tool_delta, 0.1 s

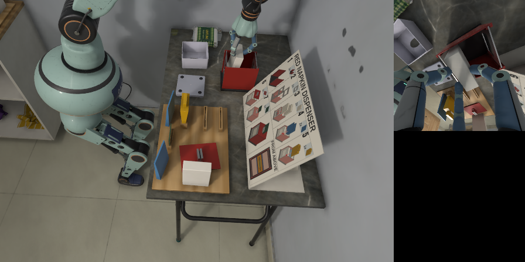R 189 725 896, -12 99 0, 47 6 -88, 36, tips 0 -24 146, 27 15 146, -20 10 146. Base. Camera 901, 4 82 57, 100 -4 0

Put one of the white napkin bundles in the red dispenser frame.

R501501526500500500486t500501499i494497498m503500499 B500500500
